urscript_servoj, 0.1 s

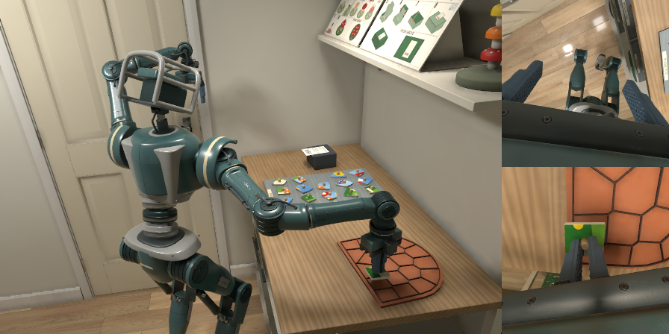R joints 101 127 -92 70 -99 95 -116, 24 -751 70, -1 0 -100, 86 -52 -1, 10. L joints 153 31 -120 90 -39 99 -131, 386 158 388, 0 0 -100, 0 -100 0, 110. Torso joints 357. Base. Camera -866 -915 834, 76 48 -44, 51 -86 -7
servoj([1.7648, 2.2169, -1.6028, 1.2155, -1.7294, 1.6539, -2.0330]) # right
rq_move(231) # right
servoj([2.6680, 0.5366, -2.0941, 1.5783, -0.6822, 1.7303, -2.2799]) # left
rq_move(0) # left
set_torso([0.357])
set_base([0.000, 0.000, 0.0000])

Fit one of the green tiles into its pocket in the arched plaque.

servoj([1.7616, 2.2205, -1.6049, 1.2118, -1.7352, 1.6418, -2.0448]) # right
rq_move(255) # right
servoj([2.6682, 0.5367, -2.0940, 1.5779, -0.6821, 1.7312, -2.2801]) # left
set_base([0.000, 0.000, -0.0003])
